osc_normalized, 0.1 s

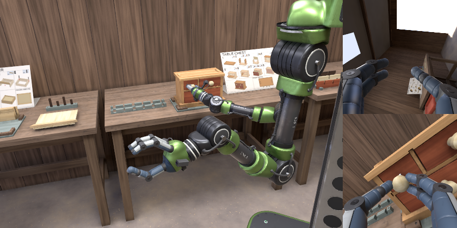R 666 -302 956, 65 -76 0, -66 -56 -50, 21, tips 0 -19 145, 12 18 147, -12 18 146. L 390 664 1114, 56 79 25, 15 21 -97, 40, tips 0 29 145, 12 -28 147, -12 -28 147. Base. Camera 28 1109 1489, 45 -79 -41, -88 -47 -5

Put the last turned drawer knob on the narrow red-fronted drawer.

[0.000, 0.000, 0.000, 0.000, 0.000, 0.000, 0.91, 0.000, 0.000, 0.000, 0.000, 0.000, 0.000, 0.000, 0.000, 0.000, 0.000, 0.000, 0.000, 0.000, 0.000, 0.000, 0.36, 0.000, 0.000, 0.000, 0.000, 0.000, 0.000, 0.000, 0.000, 0.000, 0.000, 0.000, 0.000]
